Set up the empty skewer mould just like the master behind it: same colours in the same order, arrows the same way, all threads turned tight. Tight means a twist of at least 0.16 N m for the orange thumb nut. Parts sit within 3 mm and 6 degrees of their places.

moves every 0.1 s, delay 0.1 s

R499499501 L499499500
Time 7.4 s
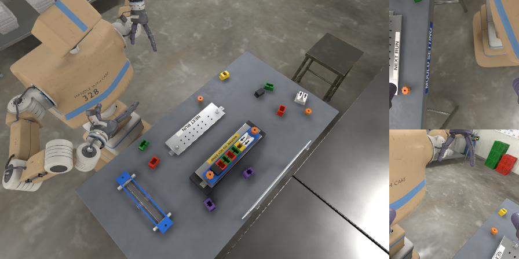C561 R433688375517527595597476489126t500426646i500574647e368692313 L447700464502591460425528560126t500575646i500426647e445659551

R499497501 L499497501
R498493501e503495501 L498494501e498494500
R498488501e504490502 L498489501e496487501
R498484501e504485503 L499484500e495481500
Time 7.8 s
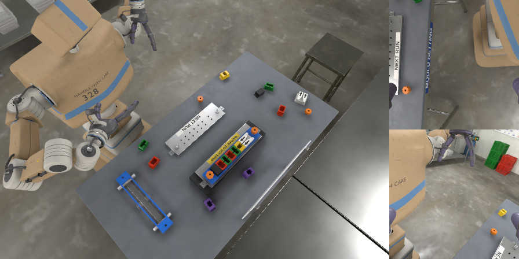C561 R433685376517527595597476489126t500426646i500574647e368690314 L446698464502591460425528560126t500575646i500426647e444657551

R498479501e504480503 L499479500e495478500
R499475500e504476504 L498474500e494476499
R499474500e504475504 L498473501e494476499
R499476501e504477503 L499476501e496477500
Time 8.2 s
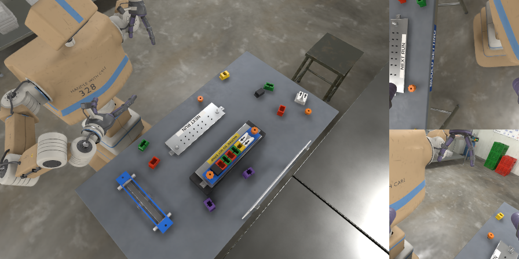C561 R433674375517527595597477489126t500426646i500574647e370681315 L446687464502591460425528560126t500575646i500426647e441647551

R498478501e503478503 L499479500e498477500
R499479501e502478502 L499479500e498477500
R499479501e502478502 L499478501e498477500
R499477501e502477502 L499477501e498476500
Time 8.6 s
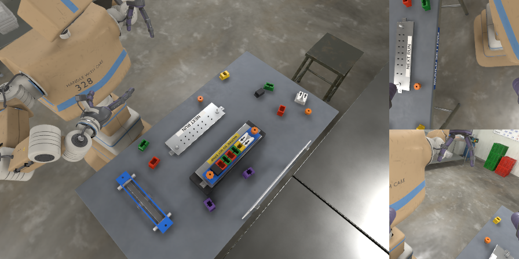C561 R433665376517527595597476489126t500426646i500574647e371672316 L446678464502591460425528559126t500575646i500426647e440638551

R498477501e502477502 L499477500e498476499
R498478501e502478502 L499478500e498477499
R499480500e502479502 L499480500e499479500
R499480500e501479502 L499480500e499479500
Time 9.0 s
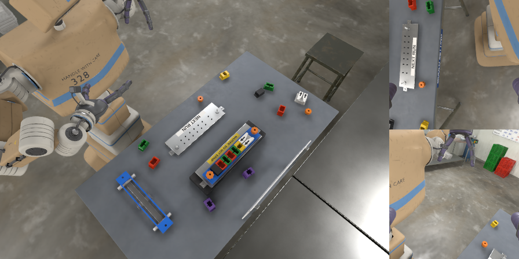C561 R433658375517527595597476489126t500426646i500574647e371663317 L447670464502591460425528559126t500575646i500426647e439628552

R498481501e501480501 L498481501e499479500
R498477501e502477502 L498477501e498477500
R498477501e502478502 L499478500e499477499
R499479501e502479502 L499479500e499478499
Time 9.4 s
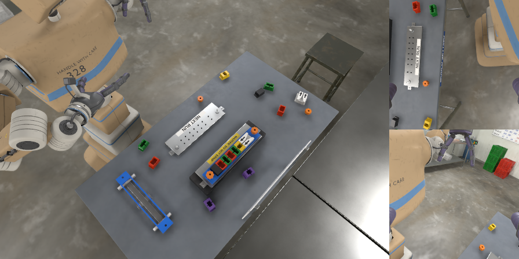C561 R433649375517527595597476489126t500426646i500574647e372654317 L446661464502591460425528560126t500575646i500426647e439619552

R499480501e502480501 L499479500e499478499
R499479501e501479501 L499479501e499478500
R498478501e501477501 L499478501e499477500
R498477501e501477501 L498477500e499476499
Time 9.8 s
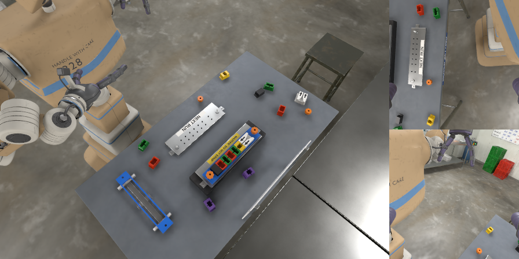C561 R433640375517527595597476489126t500426646i500574647e372645318 L447653464502591460425528560126t500575646i500426647e438610552

R498478501e501477501 L498477500e499477499
R498480500e500479500 L499480500e500478500
R499485501e499483499 L499485501e501480500
R499490501 L499490501e501486500
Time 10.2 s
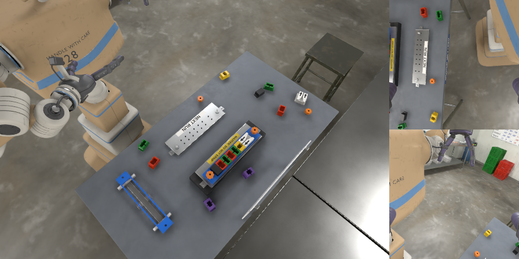C561 R433632376517527595597477490126t500426646i500574647e372637318 L447644464502591460425528559126t500575646i500426647e438601552

hold
L498497500
L498498500
hold
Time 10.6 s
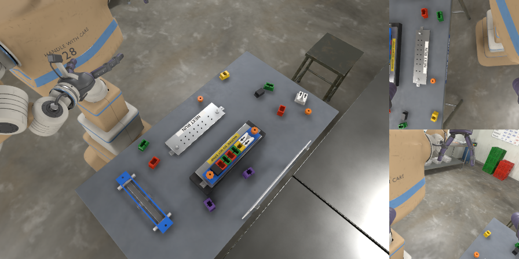C561 R433632375517527595597477489126t500426646i500574647e372636317 L447644464502591460425528560126t500575646i500426647e438600552

hold
R498498501 B501502497
B502509490
B505519478
B508530466
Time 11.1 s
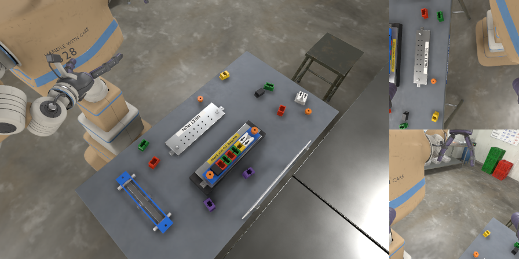C561 R433632375519527595596476487126t500426646i500574647e371636320 L448644464502592460426528561126t500575646i500426647e444600553

B510539456
B513546447
B515553439
B517559432
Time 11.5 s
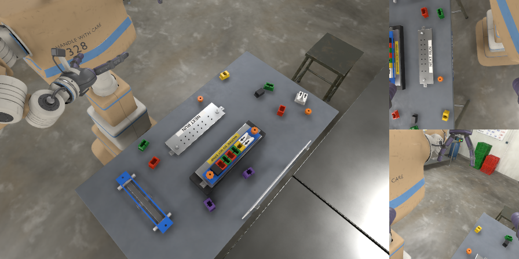C561 R439631380532527591594476474126t500426646i500574647e368636335 L466644465496591460435528571126t500575646i500426647e476600553

B519563427
B520564426
B521567423
B520566424
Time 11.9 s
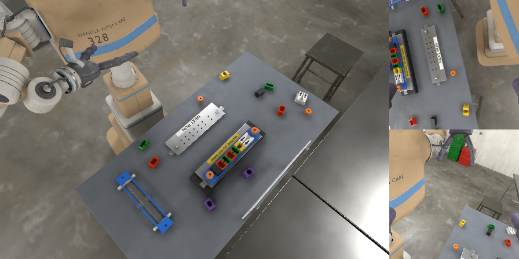C561 R446632384550527582586476455126t500426646i500574647e368636355 L491644462487592462452528583126t500575646i500426647e521600545

B520564426
B518558433
B515553439
B513548445
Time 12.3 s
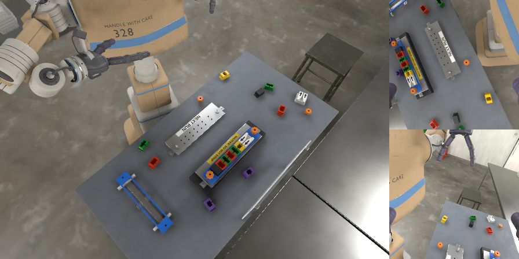C561 R457632387568527568573477436126t500426646i500574647e372636374 L518644452479591466472528592126t500575646i500426647e560599529

B511539455
B508529466
B505519478
B502509490
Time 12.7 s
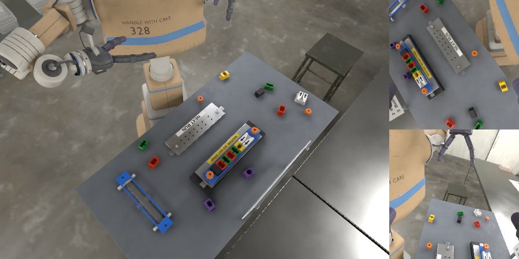C561 R461631387574527561567477429126t500426646i500574647e375636384 L529644446475591468481528594126t500575646i500426647e579599518

hold
hold
hold
hold
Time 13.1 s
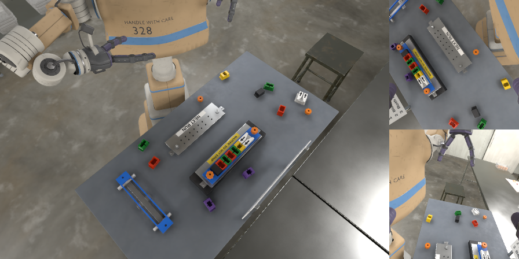C561 R460631387575527560566476429126t500426646i500574647e376636384 L528644446475591468482528594126t500575646i500426647e580600517

hold
hold
hold
hold
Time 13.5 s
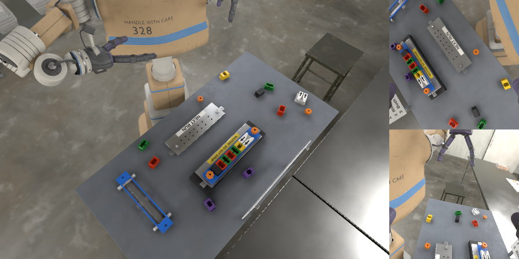C561 R461631387575527561566477429126t500426646i500574647e376636384 L529644445475591468482528594126t500575646i500426647e580600517

R499501502t500509500i500491500 L499501501t500491500i500510500
R499503502t500512500i500488500 L499503501t500488500i500512500
Rt500511500i500489500 Lt500489500i500511500
Rt500508499i500490499 Lt500492500i500511500
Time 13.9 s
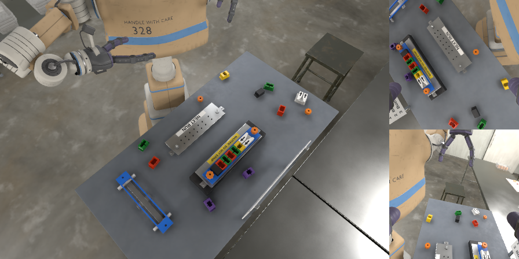C561 R461632387575527560566476429109t500437646i500563647e376637384 L529645445475591468482528594110t500564646i500437647e580600517

Rt500506500i500489500 Lt500493500i500511500
Rt500506500i500489500 Lt500494500i500511500
Rt500506500i500488500 Lt500494500i500511500
Rt500507500i500489500 Lt500494500i500511500
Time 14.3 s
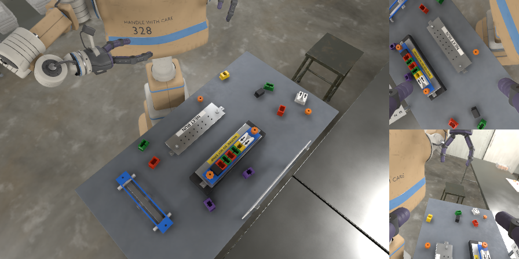C561 R461632387575527560566476429090t500444646i500550647e376637384 L529645445475591468482528594090t500556646i500449647e580600517

Rt500507500i500489500 L499498502t500493500i500511500
R499498503t500508500i500489500 Lt500492500i500511500
Rt500508500i500495500 L499498502t500492500i500505500
Rt500508500i500495500 Lt500492500i500505500
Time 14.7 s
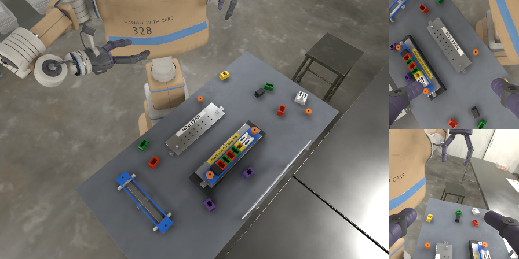C561 R460632388575527560566476429068t500453646i500538647e376637384 L529645446475591468482528594069t500547646i500461647e580600517

Rt500508500 Lt500492500
Rt500508500 Lt500492500
Rt500507499i500485497 Lt500497499i500509498
Rt500502500i500497500 Lt500498500i500501500
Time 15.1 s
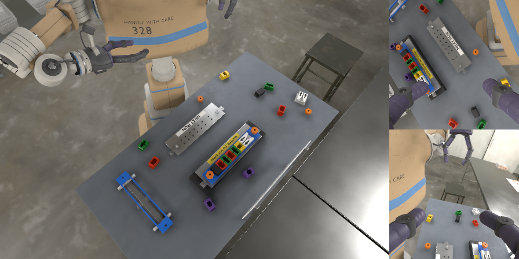C561 R460632388575527560566476429054t500463646i500534647e376637384 L529645446475591468482528594056t500538646i500465647e580600517

Rt500501500i500502500 L500497500500498502500t500499500
Ri500507501 L501494498499496504500
L503491494499492508500i500498500
L505487490499488512500e505507501
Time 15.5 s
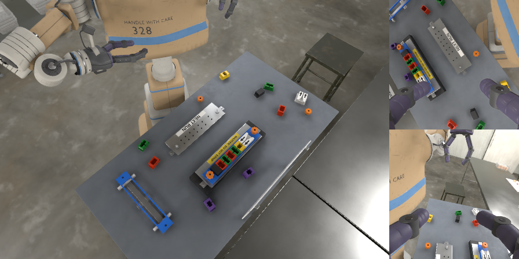C561 R460632388575527560566476429054t500464646i500535647e376637384 L529643445473590467477528593055t500537646i500465647e582602517

L509484487499484516500e506509502
L513481485500481519500e509512502
L518480482501478522500e511515500
L524480479502476525500e512517499
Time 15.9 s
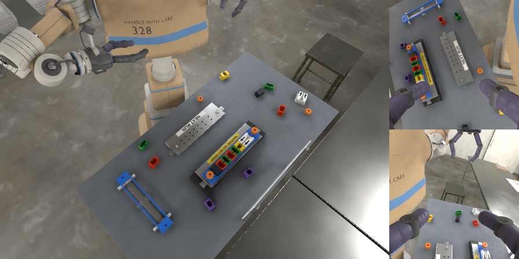C561 R460632388575527560566476429055t500464646i500535647e376637384 L535635437458580457445515582056t500537646i500464647e586607518

L530481477503473529500e514521499
L537484474506471532500e516523497
L544491473509469534500e516524494
L550499472512468536500e516526493
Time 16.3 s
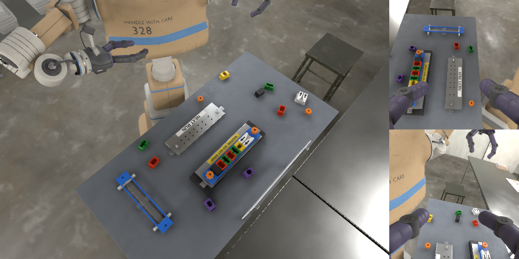C561 R461632388575527560566476429055t500464646i500535647e376637384 L547629427446565446420482558056t500537646i500464647e592617516

L554509472515468538500e516527491
L556521472518469538500
L557534471522468539500
L554547471525468539500e514529482
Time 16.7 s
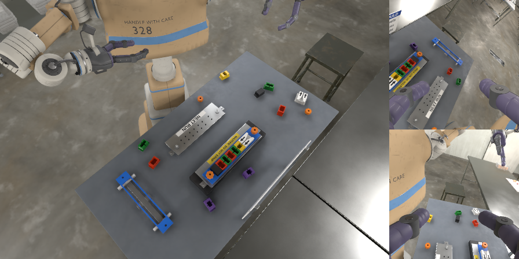C561 R461632388575527560566476429055t500464646i500535647e375637384 L571635414442548434430429510056t500537646i500464647e599629511

L549558473528469536500e513527477
L545570477531469534500e512526475
L540580481533469531500e510524474
L534584487533470526500e508521473
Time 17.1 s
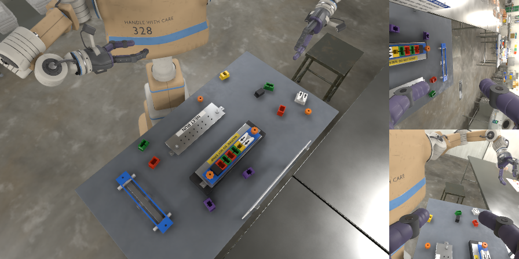C561 R461632387575527560566477429055t500464646i500535647e375637384 L592661402447548430483413454056t500537646i500464647e603639502

L530589495535471521500
L527589503536471517500
L524586511536472513500e503515470
L522577519534474508500e502508472
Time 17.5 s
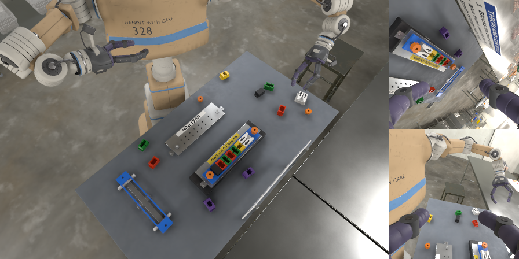C561 R461632387575527560566477429055t500464646i500535647e375637384 L606704401459570442537455419056t500537646i500464647e605647490

L522567525532475503500e501504474
L524560532532476499500e500503473
L525550535530477496500e499504474
L527538535527479493500e499502474
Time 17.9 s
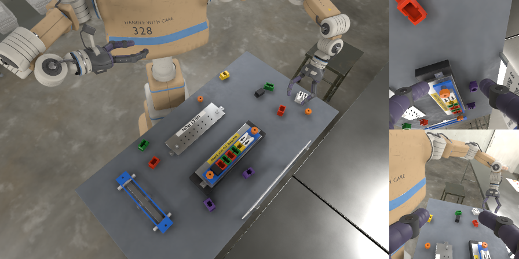C561 R461632387575527560566476429055t500464646i500535647e375637384 L617731414474591467566491425056t500537646i500464647e605649480

L527527535523482492500e497501478
L527518533520484491500e497499479
L525511529517486490500e498499481
L522505525514488490500e497497485
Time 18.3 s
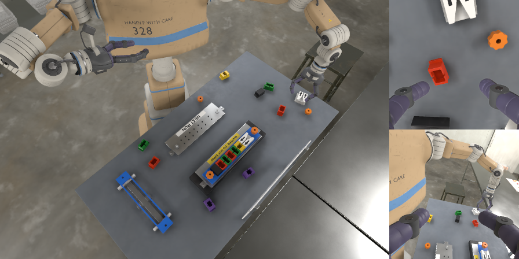C561 R461632388575527560566476429055t500464646i500535647e375637384 L630741428491599491582502442056t500537646i500464647e604648473

L519502522511490492500
L514499516508493494500
L509498511505496495500
L504498506502498497500
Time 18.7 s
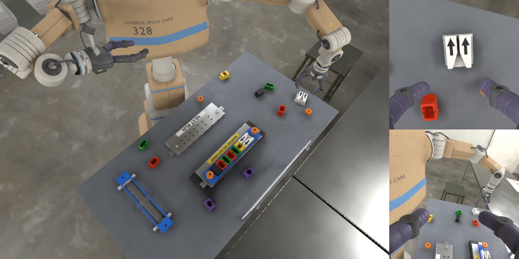C561 R461632387575527560566476429055t500464646i500535647e375637384 L637742435500600502588501452056t500537646i500464647e604648470

L500498503501499499500
hold
L498498500
hold
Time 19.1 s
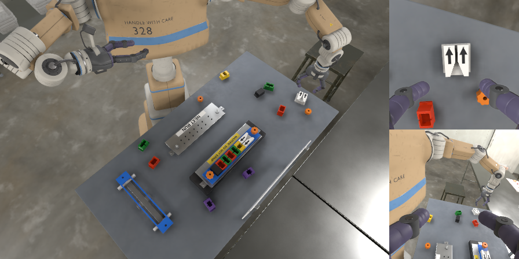C561 R461632388575527560566476429055t500464646i500535647e375637384 L638741435501600503588500453056t500537646i500464647e604648470

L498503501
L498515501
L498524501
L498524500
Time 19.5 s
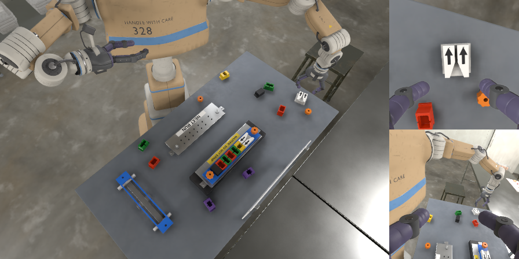C561 R461632388575527560566476429055t500464646i500535647e375637384 L638748435501600503588501453056t500537646i500464647e603651467

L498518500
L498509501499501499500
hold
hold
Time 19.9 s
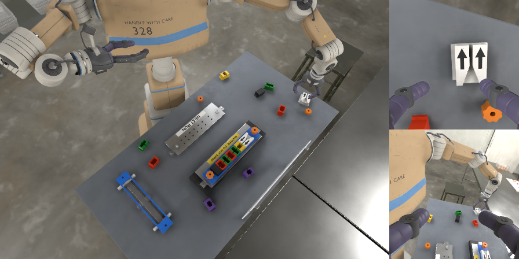C561 R461632387575527560566477429055t500464646i500535647e375637384 L638753435502600503588500452056t500537646i500464647e603654467

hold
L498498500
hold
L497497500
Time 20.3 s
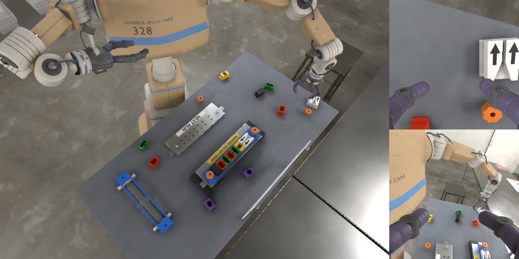C561 R461632387575527560566477429055t500464646i500535647e375637384 L638753435502600503588500452056t500537646i500464647e603654466

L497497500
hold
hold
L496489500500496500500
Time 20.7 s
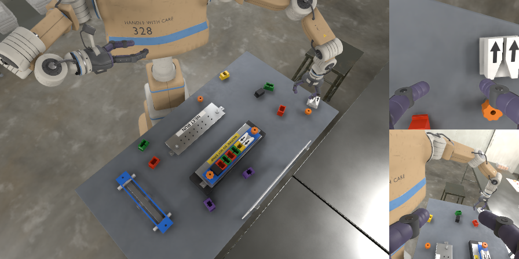C561 R461632388575527560566476429055t500464646i500535647e375637384 L637753435502600503588500452056t500537646i500464647e603654467

L493481498500493500500
L492480498501489500500
L494484499501486500500
L494486499501485500500
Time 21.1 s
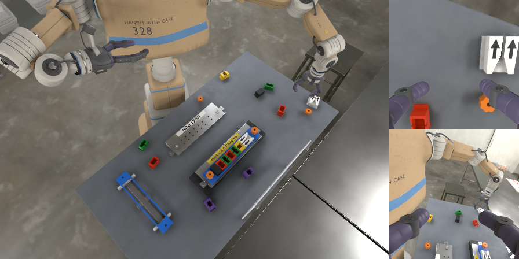C561 R461632388575527560566476429055t500464646i500535647e375637384 L635746434501600504594500466056t500537646i500464647e603650469

L494486499501485500500
L493486498501485500500
L493487498501485500500
L492488498502485500500
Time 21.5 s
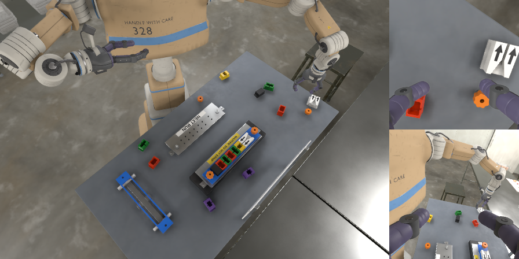C561 R461632387575527560566477429055t500464646i500535647e375637384 L633742433501600505599500485056t500537646i500464647e604649469

L491489497502485500500e498495491
L490490496502485500500e498495490
L489490495502484500500e498496489
L489491496503484500500e496495487
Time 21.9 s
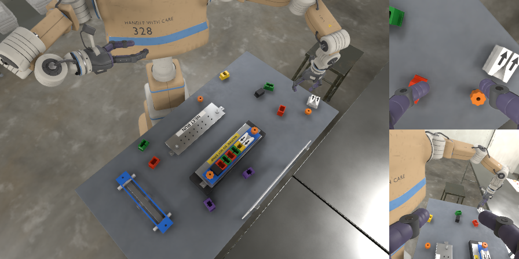C561 R461632387575527560566477429055t500464646i500535647e375637384 L630737431499600508599500511056t500537646i500464647e603647467

L489491496503485500500e497495486
L488492495503485501500e495496485
Re499497501 L488493496503485501500e494496485
L488493495503485501500e495496484
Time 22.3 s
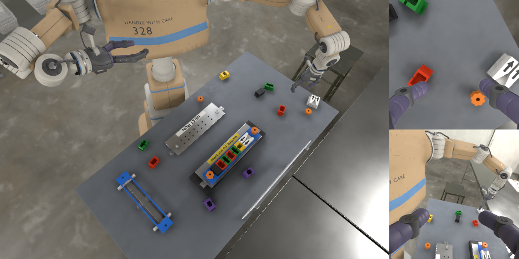C561 R461632387575527560566477429055t500464646i500535647e375637384 L625735428496599512594499533056t500537646i500464647e602645462

L488493495503485502500e495496482
L488494495503484502500
L488494496504484502500
L487495496504485502500e493499482
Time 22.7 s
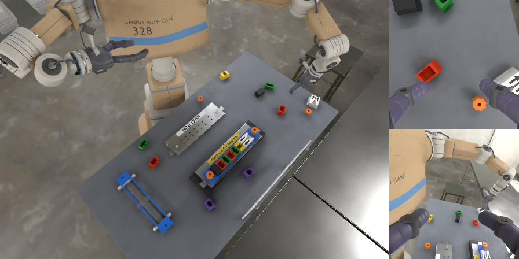C561 R461632387575527560566476429055t500464646i500535647e375637384 L621733426491598515585500553056t500537646i500464647e600643457

L487495495503485503500e493499482
L488495495503485503500e491500482
L488496495504484503500e489502479
L487495495504485504500e489502479
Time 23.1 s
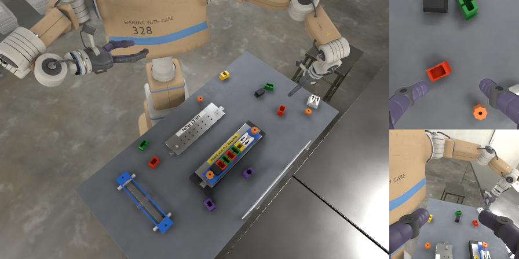C561 R461632387575527560566476429055t500464646i500535647e375637384 L617732424484597517572500569056t500537646i500464647e597643451

L487495496503485504500e491502484
L488496496503485504500e490503484
L488496496503485505500e489505482
L487496496503485505500e490506485
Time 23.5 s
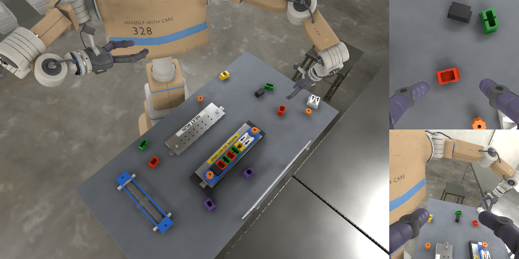C561 R461632388575527560566476429055t500464646i500535647e375637384 L612730421473595517553500585056t500537646i500464647e593644445

L487495496502485505500e494506489
L487495496502484506500e495504492
L487496497502484507500e496504494
L487496497502485507500e498502497
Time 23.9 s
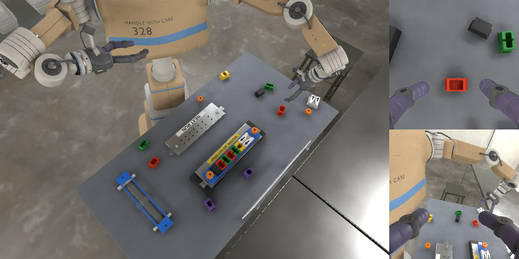C561 R461632387575527560566477429055t500464646i500535647e375637384 L607729419463592514535500594056t500537646i500464647e592645443

L487496497502485507500e500502500
L487496497501485507500e504501505
L488496497501485507500e504502506
L488495496500484508500e505503508
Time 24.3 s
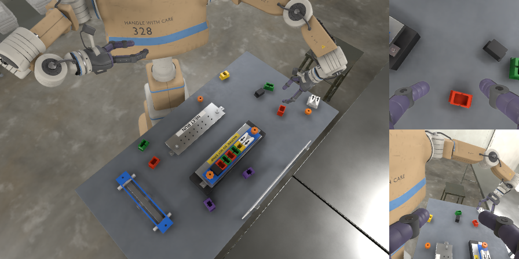C561 R461632387575527560566477429055t500464646i500535647e375637384 L603728417451587507514500599056t500537646i500464647e593645445

L487496497500484508500e507504511
L487496497499485508500e509504515
L487496497499485509500e510504518
L487496497498485509500
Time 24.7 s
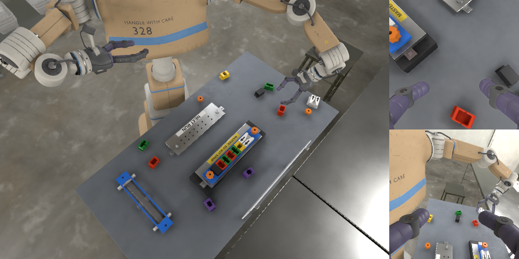C561 R461632387575527560566476429055t500464646i500535647e375637384 L598727414441581495491500600056t500537646i500464647e598646452

L487497497498484509500
L487496497497484509500
L487496497497484509500
L488496497496485509500
